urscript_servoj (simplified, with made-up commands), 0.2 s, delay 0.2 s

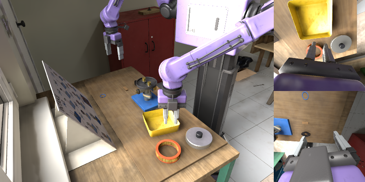R joints 161 10 -15 121 4 -45 0, 416 -354 193, 0 0 -100, 0 -100 0, 94. L joints 112 23 47 85 97 70 -110, 556 138 107, 0 0 -100, -67 74 0, 26. Torso joints 762. Base. Camera 1010 465 606, -56 -62 -55, -71 70 -6
right: servoj([2.8067, 0.1767, -0.2542, 2.1079, 0.0754, -0.7771, 0.0031])
right: rq_move(0)
left: servoj([1.9537, 0.3928, 0.8144, 1.4797, 1.6997, 1.2278, -1.9277])
left: rq_move(185)
set_torso([0.762])
set_base([0.000, 0.000, 0.0000])

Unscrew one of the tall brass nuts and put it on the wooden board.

right: servoj([2.8052, 0.1776, -0.2544, 2.1078, 0.0746, -0.7751, 0.0020])
left: servoj([2.0053, 0.2535, 0.9134, 1.5719, 1.6983, 1.2704, -2.1478])
set_base([0.000, 0.000, -0.0001])
